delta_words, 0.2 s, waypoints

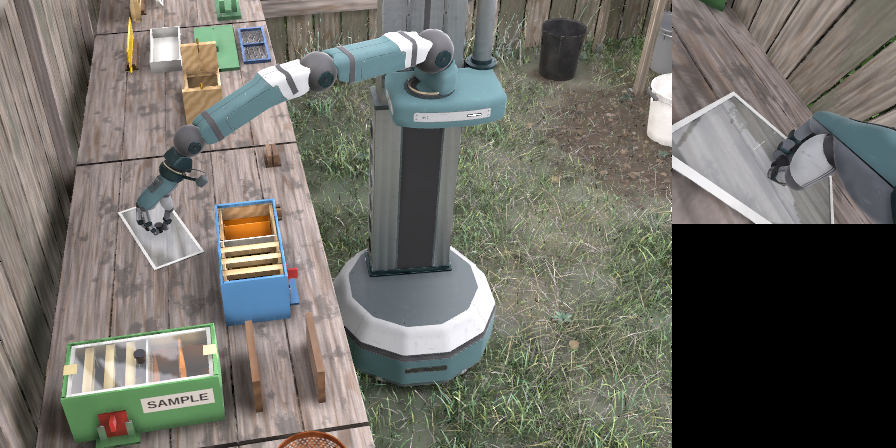R -454 1204 1521, 0 100 0, -88 0 -48, 10, tips 15 32 125, 21 56 126, 4 57 125. Base. Camera 1222, -1 62 79, 100 1 0

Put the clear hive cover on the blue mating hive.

R right 0 tipaway 0 close 10t500507498i500496498m500497499 B500500500
